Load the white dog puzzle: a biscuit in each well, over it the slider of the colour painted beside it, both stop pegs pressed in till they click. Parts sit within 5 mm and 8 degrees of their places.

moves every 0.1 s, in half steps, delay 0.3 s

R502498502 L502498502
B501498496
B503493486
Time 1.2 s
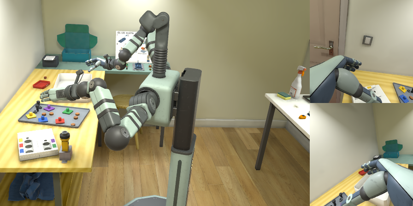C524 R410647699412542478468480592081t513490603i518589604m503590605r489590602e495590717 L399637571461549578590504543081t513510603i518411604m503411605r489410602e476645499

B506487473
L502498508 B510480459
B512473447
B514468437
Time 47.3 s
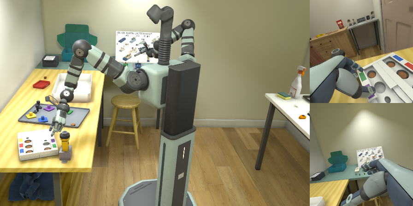C524 R478647795415542531525480595081t513490603i518589604m503590605r489590602e558590762 L383701601452585478463503593029t512489605i512432606m506464562r492467556e417602635

L510502527499536496500
L508500525499538498500
L508500525499538498500
L508500525499536498500
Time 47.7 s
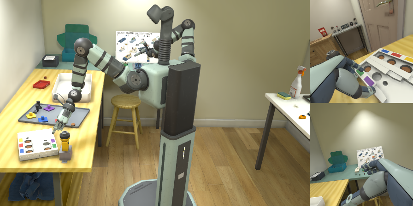C524 R478647795415542531525480595081t513490603i518589604m503590605r489590602e558590762 L384701607450586489486505599029t512489605i512432606m506464562r492467556e418600636

L508500525499536496500
L506500524499538496500e507494473
L506500524500538498500
L506500524500538498500
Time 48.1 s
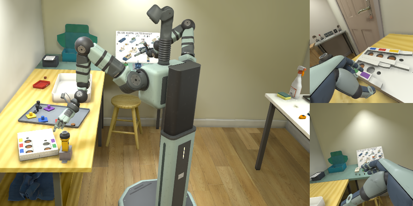C524 R478647795415542531525480595081t513490603i518589604m503590605r489590602e558590762 L386702613451587503517507598029t512489605i512432606m506464562r492467556e420599636

L506500524499538498500
L508502525499538496500e519488465
L508502525499536496500e524486463
L506500526499536498500e529486449
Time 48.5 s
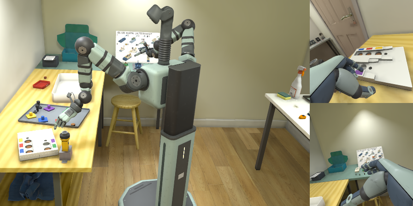C524 R478646795415542531525480595081t513490603i518589604m503590605r489590602e558590762 L387702618455588514541506591029t512489605i512432606m506464562r492467556e421598630

L506500526499538498500e533490440
L506500526499540496500e532488454
L506500526499538496500e522488479
L505500528499538498500e509492496
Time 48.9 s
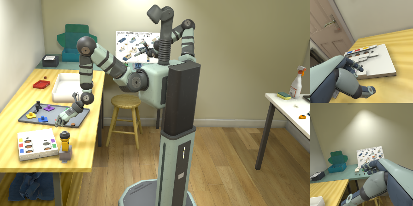C524 R478647795415542531525480595081t513490603i518589604m503590605r489590602e558590762 L388703625464590525566506575029t512489605i512432606m506464562r492467556e428595618

L505498530499540498500e503498497
L505498530499540498500e502502492
L505498530499538498500e500506490
L507500531499538498500e498506493
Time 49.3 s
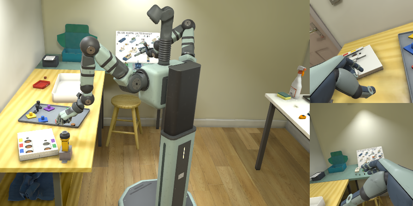C524 R478647795415542531525480595081t513490603i518589604m503590605r489590602e558590762 L390703631474591532584505554029t512489605i512432606m506464562r492467556e430593616

L508500533499540498500e491506504
L508502535499538498500e486506515
L507502537499538496500e484504523
L507502539499538496500e483504529
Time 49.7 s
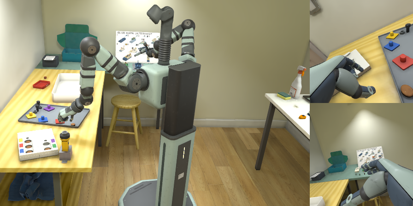C524 R478646795415542531525480595081t513490603i518589604m503590605r489590602e558590762 L391703637486592537596503528029t512489605i512432606m506464562r492467556e430594615

L508504541500538498500e479508534
L508504535500528498500e483510529
L506502518500514498500e490504516
hold
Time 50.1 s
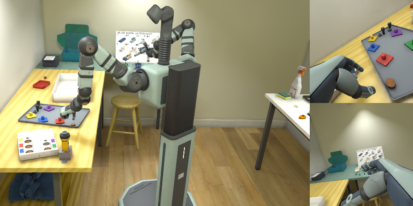C524 R478646795415542531525480595081t513490603i518589604m503590605r489590602e558590762 L392704644498593538600501504029t512489605i512432606m506464562r492467556e427594619

hold
hold
hold
L504510509e486510517
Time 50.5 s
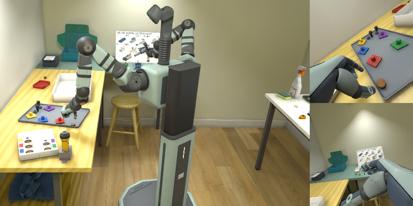C524 R478647795415542531525480595081t513490603i518589604m503590605r489590602e558590762 L393705649504593538599500490029t512489605i512432606m506464562r492467556e425596623

L506518518498500501500e474520531
L504514516e480516524
L502504507e493506511
Le500502502
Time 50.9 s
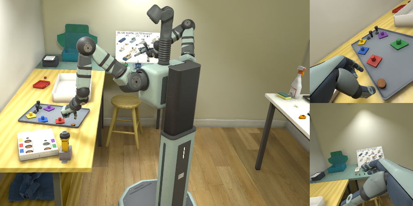C524 R478646795415542531525480595081t513490603i518589604m503590605r489590602e558590762 L393705650504592538600500490029t512489605i512432606m506464562r492467556e424596624

hold
hold
hold
L506518510t500496500i500503500
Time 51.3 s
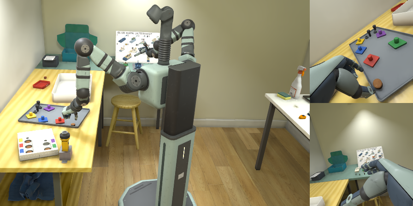C524 R478647795415542531525480595081t513490603i518589604m503590605r489590602e558590762 L394708652503593537600500490029t512489605i512432606m506464562r492467556e421598627

L508536516t500494500i500505500
L508546516502500499500i500505500
L507544512t500495500i500506500
L506534508500500500500t500495500i500506500
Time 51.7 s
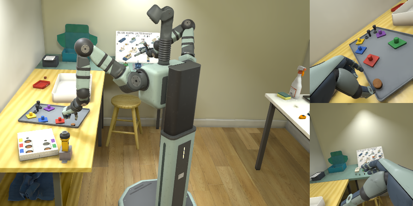C524 R478647795415542531525480595081t513490603i518589604m503590605r489590602e558590762 L394709653503593537600500490028t512489605i512433606m506464562r492467556e421599626

L505522503t500495500i500506500
L504512501t500495500i500506500
Lt500495500i500506500
L502500499t500494500i501507500
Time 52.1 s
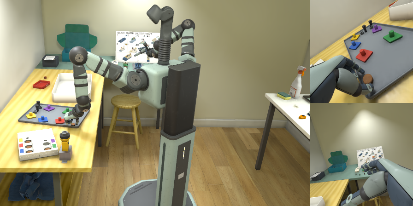C524 R478646795415542531525480595081t513490603i518589604m503590605r489590602e558590762 L395719656504593538600500490016t512481605i512441606m506464562r492467556e414610623

Lt500496499i501505499
Lt500492497i501509497m500500498r500500498
Lt501488496i502512496m500500497
Lr500500497
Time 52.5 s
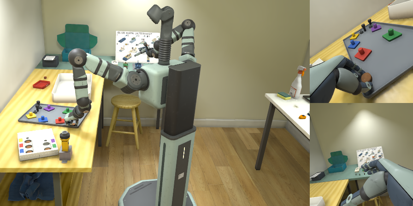C524 R478646795415542531525480595081t513490603i518589604m503590605r489590602e558590762 L395719656504593538600500490012t513479605i513444606m506464562r492467556e414611622

L502496499m500500497
L502476499m500500497r500500498
L500454498500498500500t501490498i501510497r500500498
L499438489500486500500t500494499i500506498m500500497r500500498
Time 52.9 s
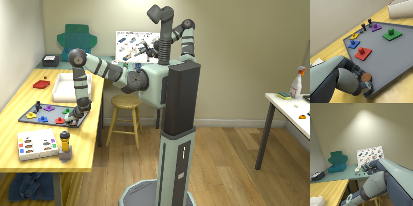C524 R478647795415542531525480595081t513490603i518589604m503590605r489590602e558590762 L395719656504593537600500490011t513478604i513445606m506464559r492466553e414610622

L496436476500474502500t500495499i500505499r500500498
L495450464500466502500m500499499r500499499
L490472456500464500500
L489486454500462500500
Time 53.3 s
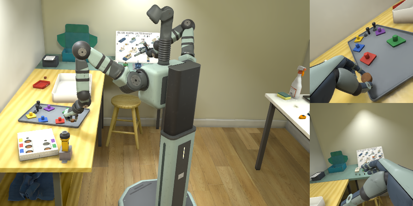C524 R478647795415542531525480595081t513490603i518589604m503590605r489590602e558590762 L394708653500593538600500500012t513479605i513445605m506464556r492466550e421598629

L487494453500460500500
L490498456500460500500
L492498459500462500500
L492498459500462500500
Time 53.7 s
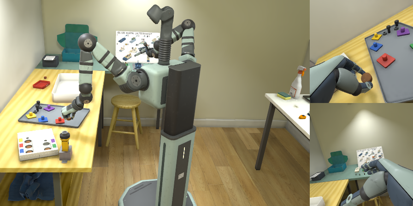C524 R478646795415542531525480595081t513490603i518589604m503590605r489590602e558590762 L392705645491593536597500524012t513478605i513445606m506463555r492466550e424594634

L492498459500462502500
L491498461500460502500
L491498463500460500500
L489498462500460500500
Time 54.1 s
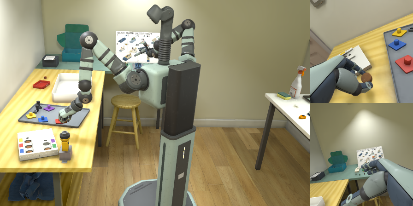C524 R478647795415542531525480595081t513490603i518589604m503590605r489590602e558590762 L389705636482593533587500550012t513478605i513445606m506463555r492466550e423594645

L491498461500460500500
L492498459500460500500
L492498459500460500500
L489498460500460500500
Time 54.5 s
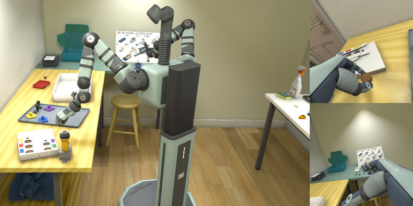C524 R478647795415542531525480595081t513490603i518589604m503590605r489590602e558590762 L386705627472593525566500575012t513478605i513445606m506463555r492466550e424599663

L489498460500462500500
L490498458500462500500
L488498456500460500500
L487498453500460500500
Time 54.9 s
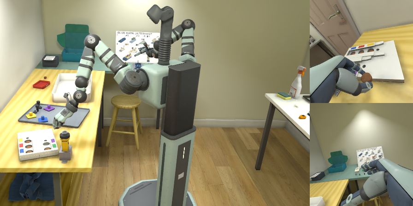C524 R478647795415542531525480595081t513490603i518589604m503590605r489590602e558590762 L383705618467593516543500590012t513478605i513445606m506463555r492466550e424603670

L485500451500460500500
L484502447500462500500
L485506443498464500500
L487510452498478501500
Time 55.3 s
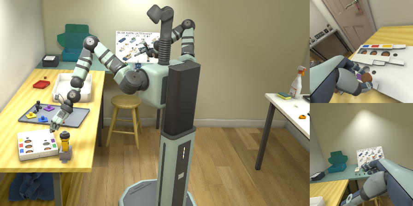C524 R478647795415542531525480595081t513490603i518589604m503590605r489590602e558590762 L380704610464593507518499598012t513478605i513445606m506463555r492466550e422605670

L490514465500490502500
L497510481
hold
hold
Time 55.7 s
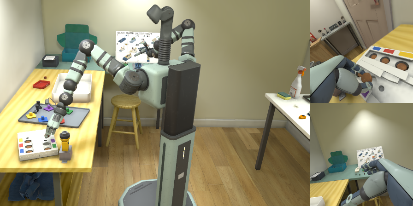C524 R478647795415542531525480595081t513490603i518589604m503590605r489590602e558590762 L377707598463593499497500600012t513478605i513445606m506463555r492466550e417610665

hold
L504516501
L504532501
L502534499
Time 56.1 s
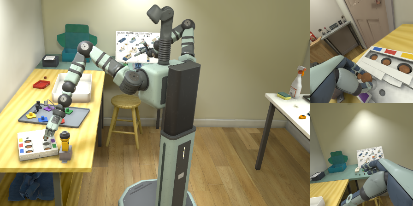C524 R478647795415542531525480595081t513490603i518589604m503590605r489590602e558590762 L376707598462593499497500600012t513478605i513445606m506463555r492466550e416611664

L500524500
L502512500
hold
hold
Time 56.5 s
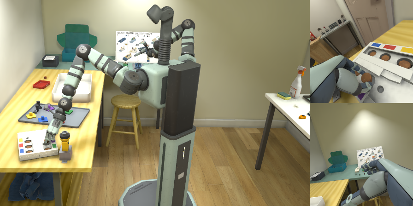C524 R478647795415542531525480595081t513490603i518589604m503590605r489590602e558590762 L376713598462593499497500600012t513478605i513445606m506463555r492466550e414615663

hold
L502500499t500496499i501505499
Lt500499500i500502500
Lt500501500i500499500
L502500500
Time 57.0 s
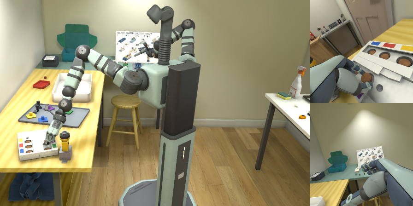C524 R478647795415542531525480595081t513490603i518589604m503590605r489590602e558590762 L377714598462593499497500600012t513478605i513445606m506463555r492466550e413616663

Lt500501500i500499500
Lt500501500i500499500
Lt500503500i500497500
L502494499t500507500i500493500m500500502r500500502
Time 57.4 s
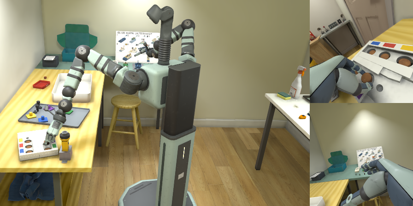C524 R478646795415542531525480595081t513490603i518589604m503590605r489590602e558590762 L377715598462593499497500600014t513480605i513443606m506463556r492466550e413617663

L502476500t500507500m500501504r500501503
L500456508m500500505r500501504
L495444530500498502500t500501500m500500504r500500503
L487442552499496506500t500499500i500500499r500500502
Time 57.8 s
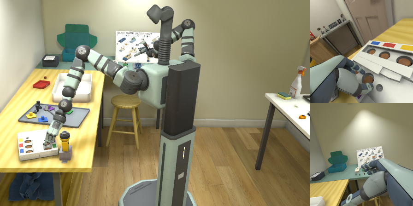C524 R478647795415542531525480595081t513490603i518589604m503590605r489590602e558590762 L377715598462593499497500600019t513483605i513440606m506463556r492466550e413617663

L479462577498492510500m499500502e542484564
L474484597499490512500r500500501e538506571
L473500602499488512500m500500501
L472502604497488514500
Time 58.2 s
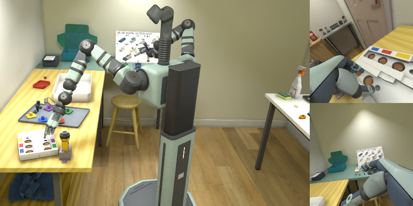C524 R478646795415542531525480595081t513490603i518589604m503590605r489590602e558590762 L375704603461592498495500600024t513487605i513436606m506463561r492466554e419608668

L471502602496488516500
L473504602498488516500
L473504601498488516500
L471502602498488516500
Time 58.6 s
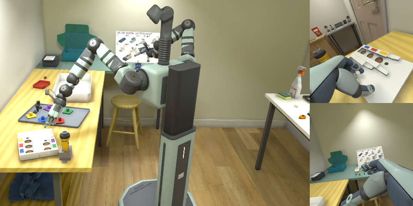C524 R478647795415542531525480595081t513490603i518589604m503590605r489590602e558590762 L368703627452587492486501599023t513486605i513436605m505463562r492466555e428612685

L471502600499488514500
L472504596497490512500
L477506585498492510500
L481508569498496508500
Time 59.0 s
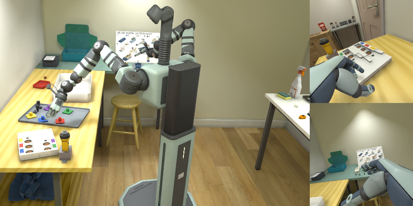C524 R478647795415542531525480595081t513490603i518589604m503590605r489590602e558590762 L362703649443581486477500597023t513486605i513436605m505463562r492466555e433618693

L486512548501498504500
L492516531
L497512512500500500500
hold
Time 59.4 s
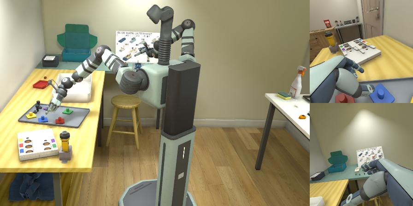C524 R478647795415542531525480595081t513490603i518589604m503590605r489590602e558590762 L357704665439577482472500596023t513486605i513436605m505463562r492466555e434624697

L500500498
hold
L499500498t500498500i500501500
L487512493t500495500i500504500
